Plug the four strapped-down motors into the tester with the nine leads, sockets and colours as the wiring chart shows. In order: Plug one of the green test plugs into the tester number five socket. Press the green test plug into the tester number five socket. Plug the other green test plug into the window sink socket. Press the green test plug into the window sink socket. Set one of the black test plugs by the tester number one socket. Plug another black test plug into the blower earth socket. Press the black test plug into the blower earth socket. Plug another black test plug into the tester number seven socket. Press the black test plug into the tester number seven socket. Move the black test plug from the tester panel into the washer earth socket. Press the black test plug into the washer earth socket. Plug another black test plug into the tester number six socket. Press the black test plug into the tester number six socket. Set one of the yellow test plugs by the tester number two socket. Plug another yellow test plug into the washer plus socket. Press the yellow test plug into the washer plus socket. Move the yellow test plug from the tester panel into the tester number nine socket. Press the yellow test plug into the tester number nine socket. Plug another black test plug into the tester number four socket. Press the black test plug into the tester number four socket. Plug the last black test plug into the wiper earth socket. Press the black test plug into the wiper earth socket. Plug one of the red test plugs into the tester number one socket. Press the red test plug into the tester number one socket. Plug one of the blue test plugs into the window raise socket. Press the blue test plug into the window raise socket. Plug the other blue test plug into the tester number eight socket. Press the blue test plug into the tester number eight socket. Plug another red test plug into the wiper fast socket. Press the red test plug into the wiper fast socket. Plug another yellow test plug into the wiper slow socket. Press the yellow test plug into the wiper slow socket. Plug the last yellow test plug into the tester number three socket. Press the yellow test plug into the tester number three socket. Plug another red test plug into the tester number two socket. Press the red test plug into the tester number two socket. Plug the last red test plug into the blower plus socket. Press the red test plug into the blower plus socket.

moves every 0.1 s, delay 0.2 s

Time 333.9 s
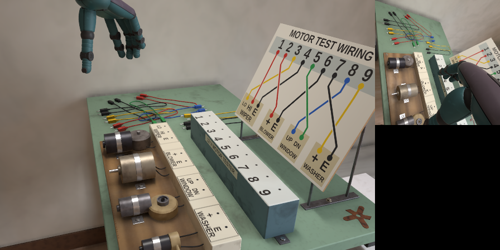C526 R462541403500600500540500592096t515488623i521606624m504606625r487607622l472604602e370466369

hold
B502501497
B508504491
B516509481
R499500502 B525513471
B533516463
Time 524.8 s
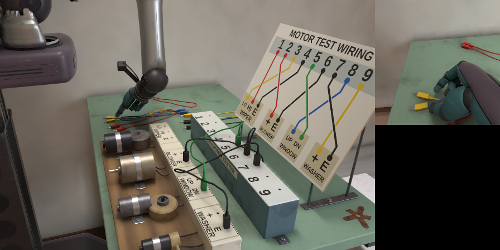C526 R440616515436577502504500600009t515530624i515564626m506543574r490540566l479539560e470494509

hold
hold
R501500498
hold
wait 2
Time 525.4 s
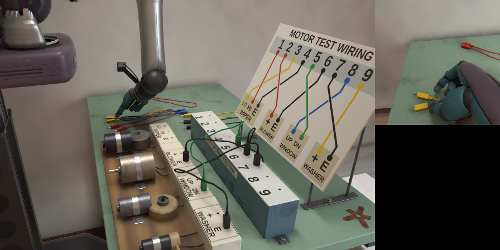C526 R441616515437577503504500600009t515530624i515564626m506543574r490540566l479539560e471494509

R489501501500500493500i500499500
R480502504500500486500
R474506504499499481500
R478511503499499482500
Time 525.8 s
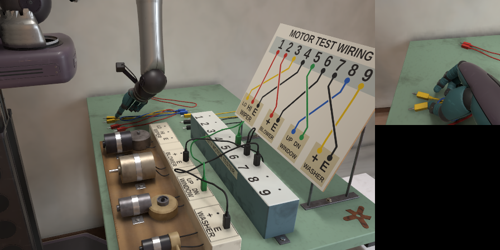C526 R438617516442581503504499600009t515530624i515564626m506543574r490540566l479539560e469493509

R485514501499499487500
R492516499
R496513498
hold
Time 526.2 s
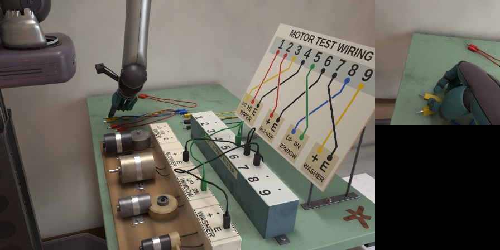C526 R433621517456590502503500600007t516531624i515563625m506543574r490540566l479539560e467493512

Rt498498501
hold
Rt497497501
Ri499501500
Rt498503500i500495500
Rt498504500
hold
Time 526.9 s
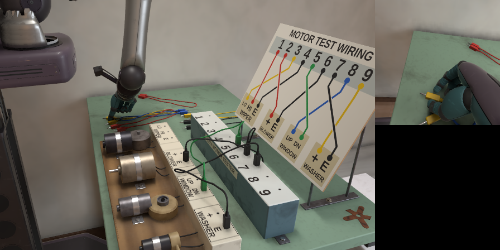C526 R433621517456590502503500600006t516532624i516563626m506543574r490540566l479539560e467493512

Rt498506500i500494500
Rt499510497i501488497
Rt502528489i505471488m500500497r500500497l500500498
Rt504540479i509458476l501500497
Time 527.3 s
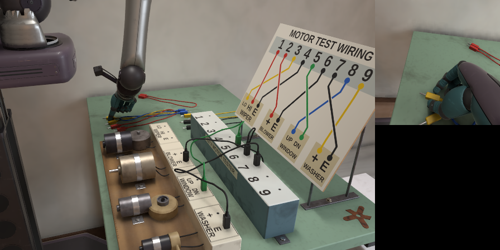C526 R433621517456590502503499600002t516535625i516561627m506543574r490540566l479539560e467493512

Rt503530485i507466482m500500497r500500497
Rt502524490i505472487m500500497r500500497l501501497
Rt502522491i505472488m500500497r500500497
Rt502520492i505474489m500500497r500500497l500500498
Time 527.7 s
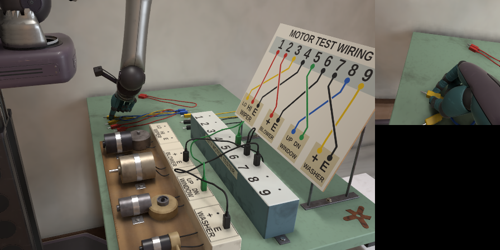C526 R433621518456590503503498600000t516539624i516559626m506544571r490540563l479539556e468493512

Rt501518493i503477491m500500497r500500497l500500498
Rt501515494i503480492m500500497l500500498
Rt500513495i502482493m500500497r500501497l500501498
Rt500510496i499482493m500500497l500501498
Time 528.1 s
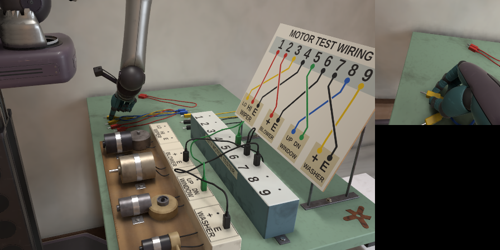C526 R433621517457590503503499600000t516540623i520560627m506544567r490540559l479540553e468493512

Rt502513495i502480492
Rt503518494i504477491m500501498r499501499l500501499
Rt502517494i503478491l500501499
Rm500501499r500501499
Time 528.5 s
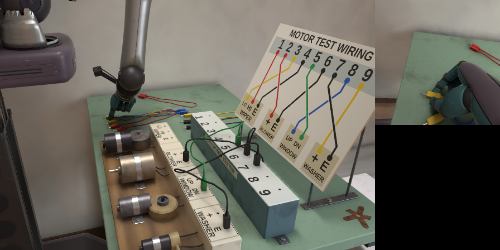C526 R433621517456590503503499600000t515538623i516559626m507544564r490541557l478541552e468493512

Ri504479492r500501499
Rt501516494r500502499
hold
hold
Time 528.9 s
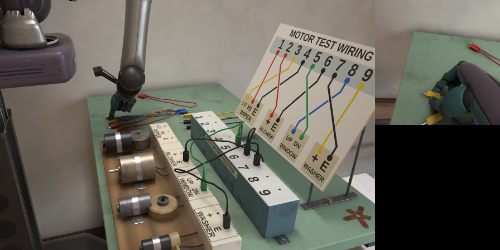C526 R433621517456590502503499600000t517538624i519559626m507545563r490542556l478542551e468493512

R501494488e499495499
R505485478499500500500
R511484466
R517488459t502511497i499485495
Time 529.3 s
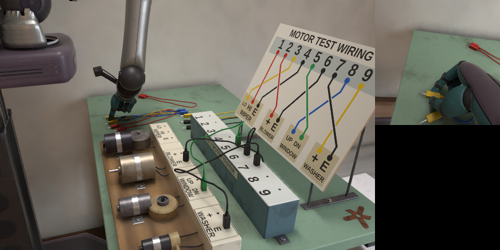C526 R434620514457590502503500600000t515538624i519559626m507545563r490543556l478542551e468492511

R522493457t503509497i498487495
R526491460t504508497i499489496
R525481472500502500500t504509497i500491497
R523469487500504500500
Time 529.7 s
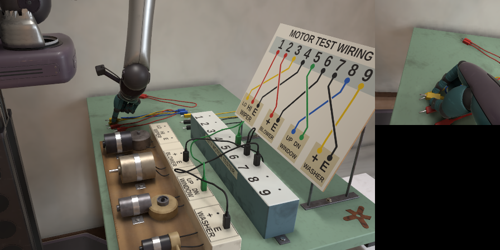C526 R441616501457590502504500600000t515536624i516558626m507545563r490543556l478542551e472490504

R517461503500505500500r500500501
R510459516500506501500t501510497m500500501l500500501
R503464527500507501500e468461509
R497471536500507500500
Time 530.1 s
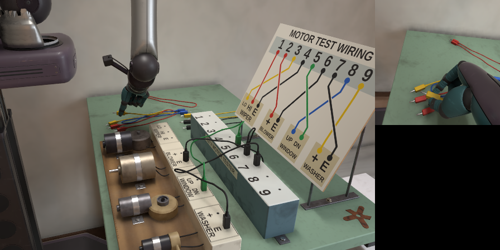C526 R448604500457590504509500600001t516536624i516558626m507545563r490543556l478542551e467478501

R491481542500507500500
R488489546500507500500
R487499546500507500500
R486506545500507500500
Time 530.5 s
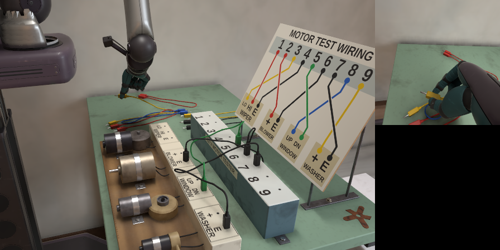C526 R446597514457590507517500599000t516536624i516558626m507545564r490543557l478542552e456468505

R486515543500507500500
R487522540501508500500t501511497i502489497
R488529536501508500500t501513496i502488496m500500499r500500499e500528528
R489533531500507499500t501514495i503485495l501500499
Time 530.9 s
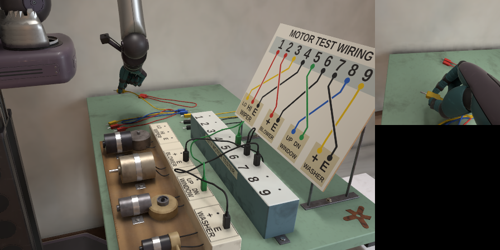C526 R441601529457590511525500597000t516536624i516559626m507545564r490543557l478542552e453470512

R490532524500506499500t501516495i503483494
R491528517500505499500t501517494i503482493
R494518509501504500500t501518493i502481492
Rt501515495i502484494
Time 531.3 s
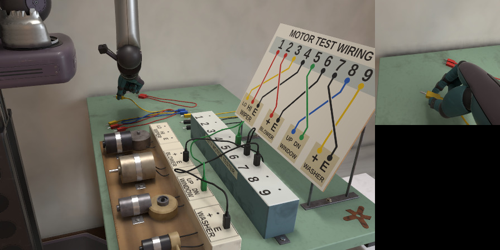C526 R438612539458590514532501595000t516537624i517558626m507545563r490543556l478542551e453481520

R499502500t500510497i502489497
R500500499t500508497i502491497
Rt500509497
Rm500500501l500500501
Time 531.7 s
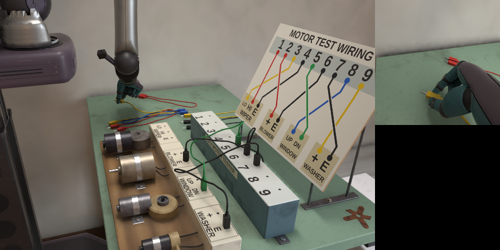C526 R437614540459590515534500594000t516537624i516559626m507545563r490543556l478542551e454483521

R499504501i501491497
R499512505
R498518507
R499519505
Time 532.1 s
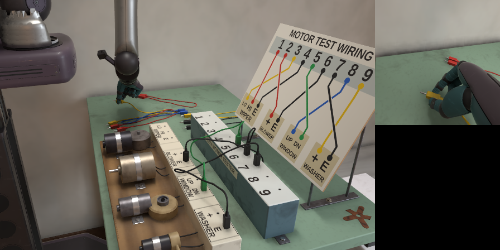C526 R437615541459590515534500594000t515536624i516559626m507545564r490543556l478542551e454485522

R499514502500500499500
hold
hold
Rt500510497i501490497
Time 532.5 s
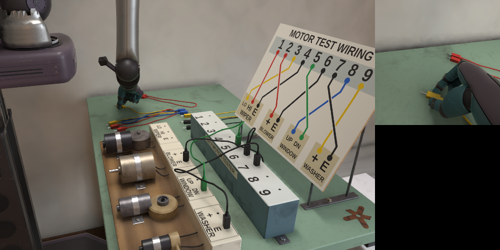C526 R437621542459590515534500594000t515536624i516558626m507545564r490543556l478542551e455490524

Rt500509497i501491497
Rt501511497i502489497m500500499
Rt501509497i502491497
Rt500503499i500497499m500501500
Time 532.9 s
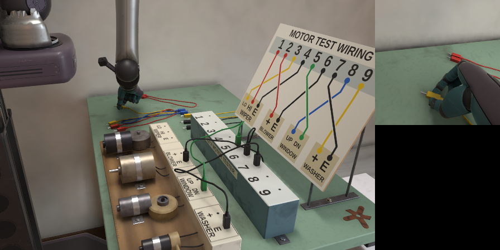C526 R437621542459590515534500594000t515536624i516558626m507545563r490543556l478542551e455490524

R499501499t500499500i500501500m500500501
Rt500497500i499503500
Rt500495500i499505500
Rt499493500i499507499m500499505r500498503l500498503
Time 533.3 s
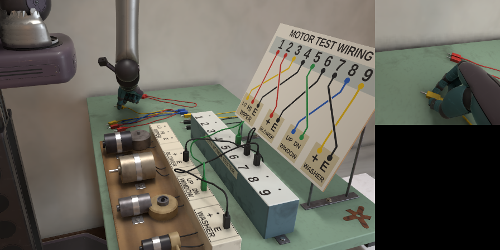C526 R437621542459590515534500594002t516535624i516559626m507545564r490543556l478542551e455490524

R499501498t499492500i499507499m500500504r500499503l500499503
Ri499507500m500499507r500498507l501498505
Rt498494500r500500504l501500503
Rt499497500m499499506r500499506l501499505
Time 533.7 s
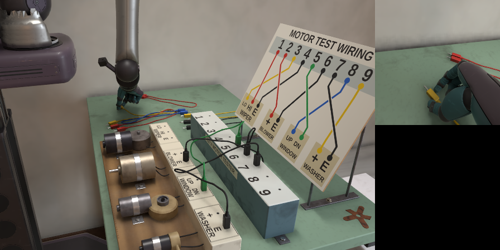C526 R437621542459590515534500594010t516530624i515566625m507544569r490542560l478540555e455490524

Rt500506499i501495499m499500502r500499503l500499503
Rt501514497i502489497m500500498r500500499l500500499
Rt501518496i503484496r500500497l501500497
Ri501489496m500500497
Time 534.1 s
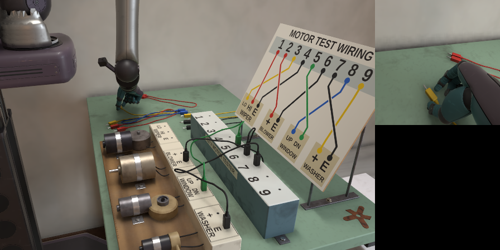C526 R437621542459590515534500594005t516533623i516562624m506543572r490541564l478539559e455491524

Rt499505499i500495499m500500497r500500497l501501498
Rt500503499i500496499m500500497l500501498
Rt499499500i500501500m500500497r500500497l500500498
R502492498500498500500i500499500m500500497r500501497l500500498
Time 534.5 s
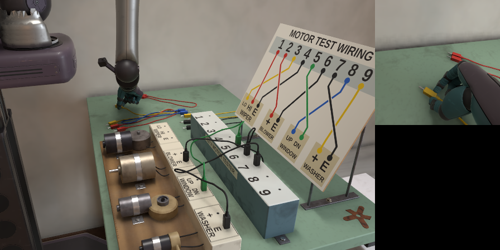C526 R437621542459590515534500594000t516537623i516560624m506543568r490541560l479540555e455491524

R506480496500496500500t500501500i500498500l500501498
R511473494500490499500t500503500i500496500m500501498e494471489
R516475492500484498500r499501499
R520481490499480497500i500497499
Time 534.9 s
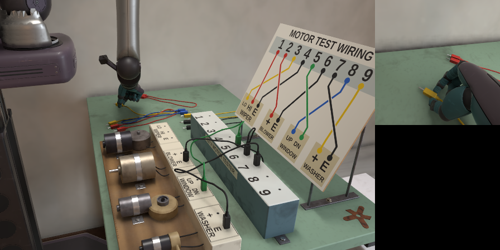C526 R439616541459590513530500595002t516535623i516561624m507544565r490542558l479541552e454485522

R524487488499478497500t500502500i500498500m500500501r500500501
R526491487499477497500m500500502l500499501
R526494487500476497500m500500503r500499502l500499502
R527496487500477497500t500503500
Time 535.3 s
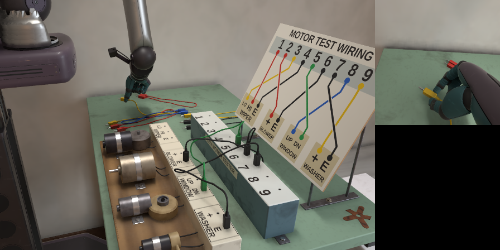C526 R446611538460592502505500600002t516536624i515561625m507544565r490542558l478541553e454480519

R526498487500477497500t500502500m500500502r500500502
R526499488500477497500m500500502r500500502l501500501
R526500488501477497500t500501500i500499500m500500502r500500502l501500502
R527501489501477497500m500500502r500499502
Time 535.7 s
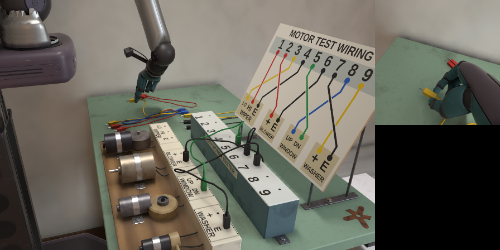C526 R456610533464593492478500598001t516536624i515561625m507544568r490541560l478540554e455481519

R527502489501477497500m500500502r500499502l500499502
R527503489501476497500t500500499m500500502
R527504490501477497500r500500501
R521504492501482498500m500500502r500500501l500500501
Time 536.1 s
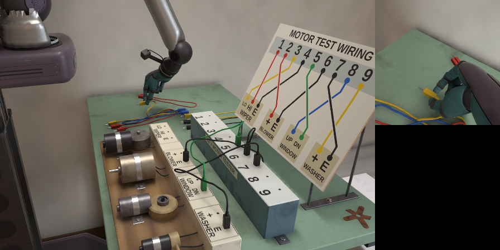C526 R465611530471594484452500588002t516536624i515562626m507544570r490540563l479539557e457485520

R512502495501489499500i500499499
R504500497r500500501
Rt500500501
hold
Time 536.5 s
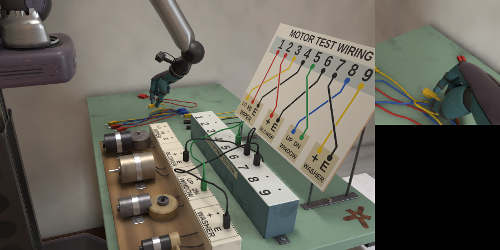C526 R471612528475595481438500579002t516535624i515561625m507544572r490540564l478539558e459489520

Rl501500501
R498500500500502500500
R490500503499509501500
R482500505499517501500
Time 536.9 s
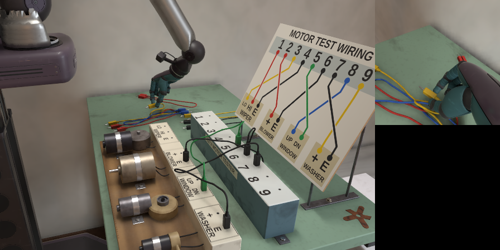C526 R471612528475595481439500579003t515534625i516561625m507544572r490540564l479539558e459489520

R475501507499522502500
R474501507499524503500
R473502508499524503500
R474501508499524503500
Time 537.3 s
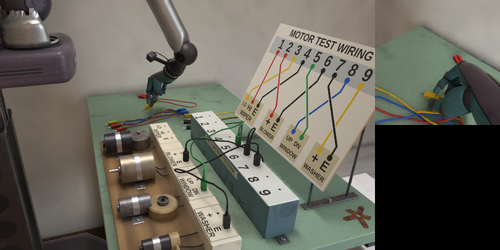C526 R464613530469594486458500591003t516535625i516561625m507544572r490540564l479539559e458486520

R474502508499524503500
R474502508500524503500
R474503508500525503500
R474504509500525503500
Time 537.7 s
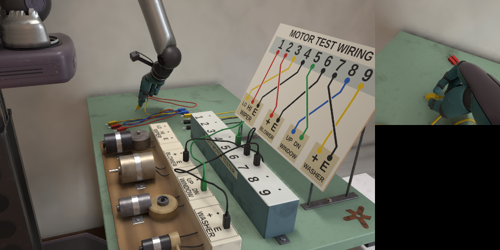C526 R455614534463593494485500599003t516535625i516561625m507544572r490540564l479539559e457483518

R474505510500525503500
R475506510501524503500t500499499i500501500e500506504
R475508509501524503500t500497499
R477511508501522503500
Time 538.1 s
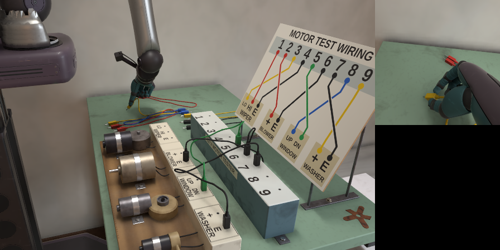C526 R446615538459591506514500599003t515535625i516561625m507544572r490540564l479539559e458483518

R482515506500515502500
R488516504500508501500t500498501i500502501m499500502r500500502l500500501
R494511502
hold
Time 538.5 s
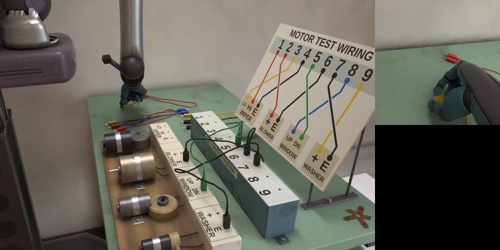C526 R440620541459590514534501594006t515532624i516562625m507544573r490540565l479539559e458489521

hold
Rt499499500i499500500
hold
hold
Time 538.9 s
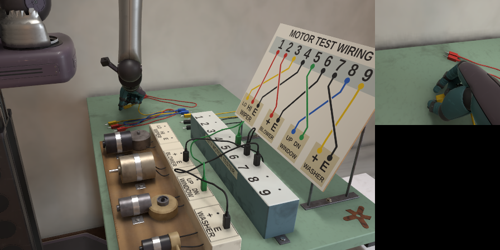C526 R439621541459590515535500594007t516531625i516563626m506544574r490540566l479539560e458490521

R499502499t499493500i499507500
Rt499492500i499508499
Rt499491500i499509499
Rt499491500i499508500
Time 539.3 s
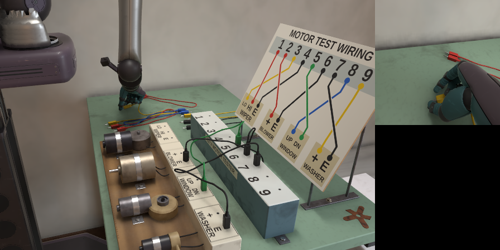C526 R439621542459590515534500594011t515529624i515565625m506544574r490540566l479539560e458490521

R499501498
Rt499499500i500502500
Rt500510499i501494499m500499498r500500498l500500499
Rt501517497i502487498m500500497r500500497l500500497
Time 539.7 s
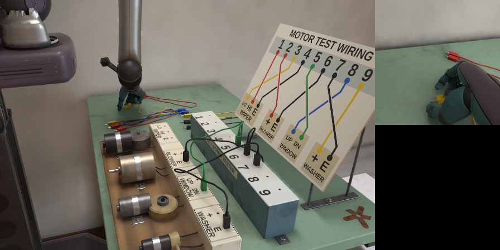C526 R439621542459590515535500594019t516523624i515571625m506544574r490540566l479539560e458490521

Rt501519496i502485497l501500497
Ri501489498m500500497r500500497
Rt498487503i498509502m500500502r500500502l500500502
Rt498481504i498513503r500500502l500500502
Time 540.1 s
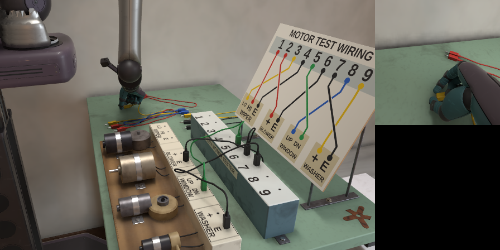C526 R439621542459590515534500594000t517540621i517558622m506544571r490540563l479539557e458490522

Ri498512503m500500502
Rt498488502i499507502m500500502r500500502l500500501
Rt498492501l500500501
Ri499504501m500500501
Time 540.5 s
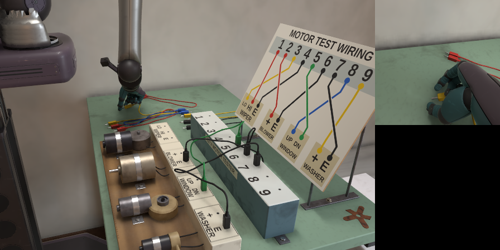C526 R439621542459590515534500594016t516525624i515568625m506544573r490540565l479539559e458490521

hold
Ri499504500
R500498498
R502484497500498499500t498497500
R506469496500495499500t498499500
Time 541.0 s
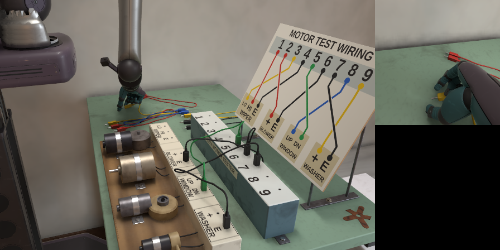C526 R439621542459590515534500594019t516522625i515569626m506544574r490540566l479539560e458490521

R513459495500490498500t500503500i500498500e487456483
R517460493499487497500t501505500i500497500
R514473494
hold
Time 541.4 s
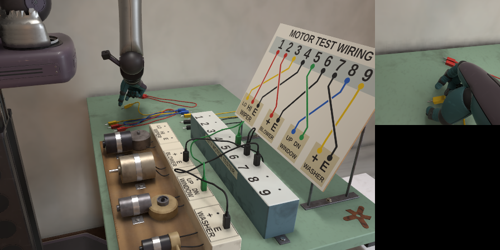C526 R442611541460591512528500596021t514521625i515571626m506544574r490540566l479539560e454477516

R503496498500498500500
hold
R500499499
Rt500501500i500497500
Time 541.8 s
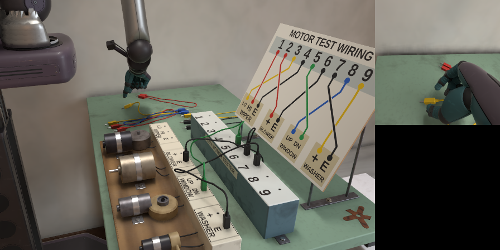C526 R445606539460591508521500598017t515524625i515570626m506544574r490540566l479539560e453474515

R504499497500496499500t500505500i500493500
R511500495500489498500
R518500492500482498500t500506500
R521501490500479498500t501505499i501495499r500500499
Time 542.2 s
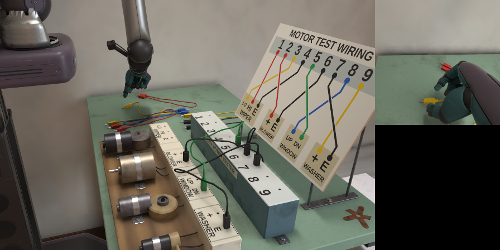C526 R446606539461592507518500598013t515527625i515566626m506544574r490540566l479539560e454474514

R522501489500478498500t501510497i502490497m500500497r500500497l500500498
R521501489500478497500t500501500i500500499m500500501r499500500l501500500
R522502488500478497500i499503501m500500501r500500501
R521503489500478497500l500500501
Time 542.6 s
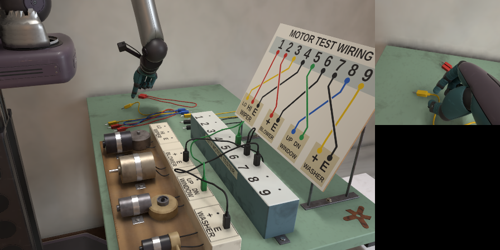C526 R453607536462593498494500600000t516535623i516557624m506544573r490540565l479539559e456476514

R522503488500478498500
R521504489500478498500t500499500
R521505489501479498500
R520506489501479498500
